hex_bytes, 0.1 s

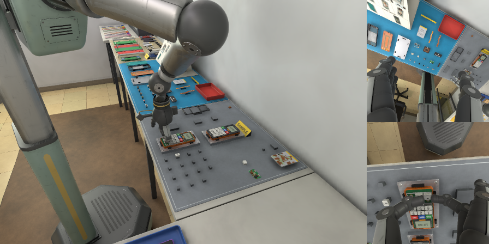R -74 530 673, 2 100 1, -36 0 93, 11, tips 0 -16 128, 23 95 136, 0 13 131, -23 95 135. L -58 128 1158, 0 100 0, 65 0 -76, 126, tips 0 76 145, 23 -74 147, 0 -74 147, -23 -74 147. Base. Camera 557, 0 56 83, 100 0 0

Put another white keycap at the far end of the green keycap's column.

7FD7E47E67FD801784DFB8007E980480080D7F380081980080080E7F2800800800800800800000800800800800800800800800800800800800800800800
